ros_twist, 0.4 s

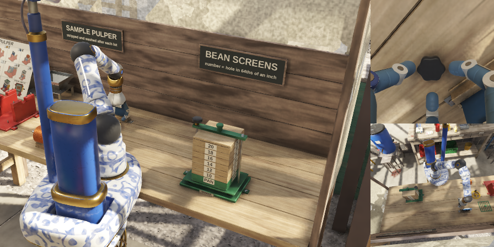R 551 170 848, -1 2 -100, 100 7 -1, 49, tips 0 -32 147, 28 16 147, -28 16 147. Base. Camera -1229 -609 1859, 86 21 -47, 25 -97 3

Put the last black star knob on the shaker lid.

twist: {linear: {x: -0.003, y: 0.004, z: -0.051}, angular: {x: -0.01, y: 0.00, z: 0.03}}
gripper: {position: 0.049}
thumb: {thumb_x: 0.000, thumb_y: 0.000, thumb_z: 0.000}
index: {index_x: 0.000, index_y: 0.000, index_z: 0.000}
middle: {middle_x: 0.000, middle_y: 0.000, middle_z: 0.000}
cmd_vel: {linear: {x: 0.000, y: 0.000}, angular: {z: 0.000}}
